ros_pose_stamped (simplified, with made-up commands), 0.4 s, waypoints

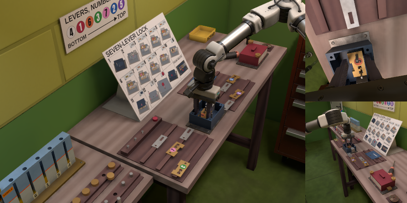R 666 128 32, -1 0 -100, 99 11 -1, 38. Base. Camera 107 1068 882, 52 -61 -59, -78 -63 -4
pose: {position: {x: 0.6661, y: 0.1283, z: 0.0324}, orientation: {x: -0.665, y: -0.747, z: 0.003, w: 0.004}}
gripper: {position: 0.0381}
base: {forward: 0.0000, left: 0.0000, turn_left: 0.000}

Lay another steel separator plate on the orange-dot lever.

pose: {position: {x: 0.6791, y: 0.1819, z: 0.0793}, orientation: {x: -0.665, y: -0.747, z: 0.005, w: 0.006}}
